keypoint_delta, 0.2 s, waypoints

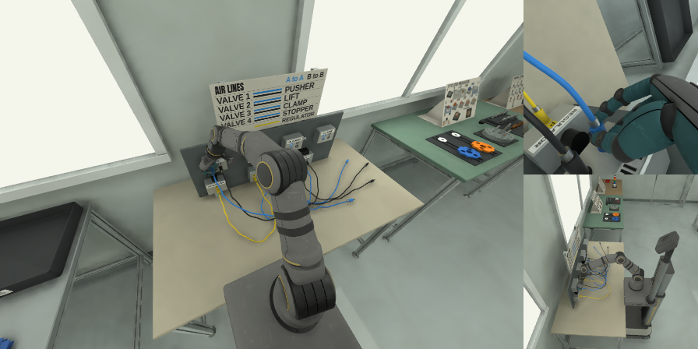R -214 536 538, 6 90 43, -89 24 -40, 6, tips 14 31 103, 23 51 106, 0 49 105. Base. Camera 758, 0 72 70, 100 0 0

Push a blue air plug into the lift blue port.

R500501502496502499506499504t501500500i500499500m500499500 B500500500
